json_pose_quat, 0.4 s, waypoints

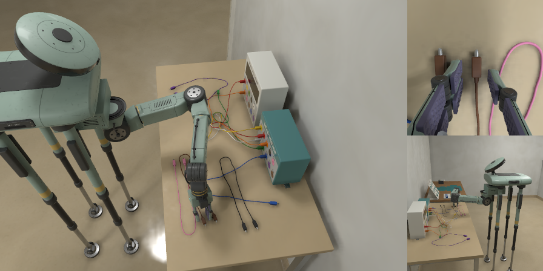R 551 -371 25, 5 -24 -97, -98 -22 0, 34. Base. Camera 477 -896 1175, 9 63 -77, 99 -14 0
{"arm": {"position": [0.551, -0.371, 0.025], "rotation": [0.078, 0.774, -0.621, 0.095], "gripper": 0.034}, "base": [0.000, 0.000, 0.000]}

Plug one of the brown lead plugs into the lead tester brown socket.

{"arm": {"position": [0.550, -0.371, 0.023]}}
